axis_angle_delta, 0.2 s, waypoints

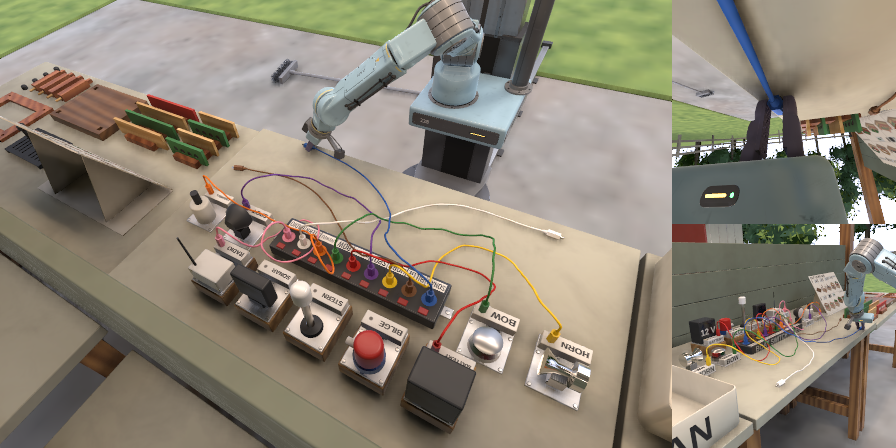R 528 -282 17, 0 -50 -86, 100 1 -1, 15. Camera 1246 317 768, -51 -38 -77, -51 86 -9

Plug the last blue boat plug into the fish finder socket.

position: 0.8 0.4 3.1; rotation: 0.54 -0.63 -0.56 3.5; gripper: 0.0
